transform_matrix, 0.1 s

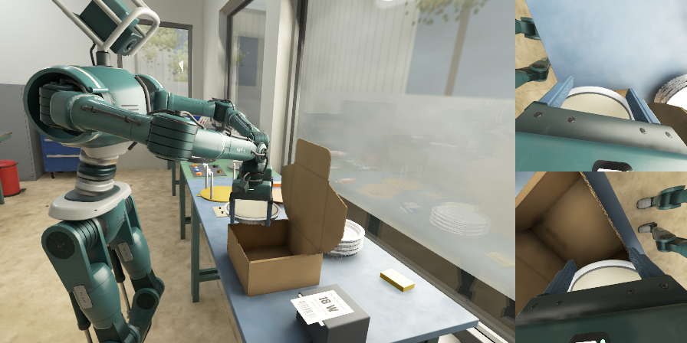R 489 -93 143, 1 0 -100, -100 1 -1, 95. L 490 86 147, -1 2 -100, 100 0 -1, 96. Base. Camera 519 -933 527, -2 96 -26, 100 4 6
right matrix: -0.015 -1.000 0.007 0.489 -1.000 0.015 -0.004 -0.093 0.004 -0.007 -1.000 0.143; gripper: 0.095
left matrix: 0.002 1.000 -0.010 0.490 1.000 -0.002 0.024 0.086 0.024 -0.010 -1.000 0.147; gripper: 0.096
base: 0.000 0.000 0.000

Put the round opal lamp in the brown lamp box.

right matrix: 0.107 -0.994 0.007 0.513 -0.994 -0.107 0.006 -0.116 -0.005 -0.007 -1.000 0.145; gripper: 0.092
left matrix: -0.111 0.994 -0.011 0.494 0.994 0.111 0.005 0.054 0.006 -0.010 -1.000 0.149; gripper: 0.093
